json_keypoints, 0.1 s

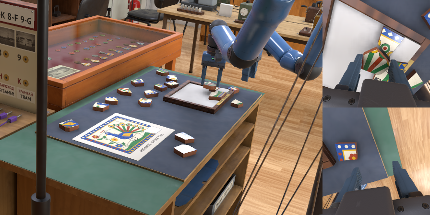R 474 -322 75, 0 0 -100, 17 -99 0, 61. L 520 -117 70, 0 0 -100, -81 -58 0, 52. Base. Camera -601 1404 687, 62 -69 -37, -71 -70 10
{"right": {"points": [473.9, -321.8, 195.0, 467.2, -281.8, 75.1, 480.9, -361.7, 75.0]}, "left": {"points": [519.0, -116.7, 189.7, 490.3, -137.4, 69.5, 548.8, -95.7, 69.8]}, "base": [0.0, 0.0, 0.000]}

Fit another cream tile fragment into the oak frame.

{"right": {"points": [473.7, -321.5, 195.3, 467.0, -281.5, 75.3, 480.7, -361.5, 75.3]}, "left": {"points": [519.2, -116.8, 188.3, 494.7, -134.9, 68.2, 544.8, -98.4, 68.5]}, "base": [0.1, -0.2, 0.000]}
